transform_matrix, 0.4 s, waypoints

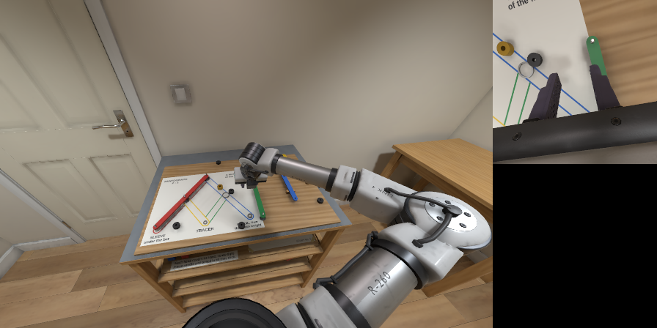R 714 -101 902, 42 -3 -91, -7 -100 0, 38. Base. Camera 255 -14 1374, 77 -13 -62, -16 -99 0
matrix: 0.905 -0.070 0.419 0.714 -0.062 -0.998 -0.032 -0.101 0.420 0.003 -0.908 0.902; gripper: 0.038
base: 0.000 0.000 0.000

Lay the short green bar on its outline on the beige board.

matrix: 0.908 0.000 0.418 0.714 0.000 -1.000 -0.001 -0.137 0.418 0.000 -0.908 0.886
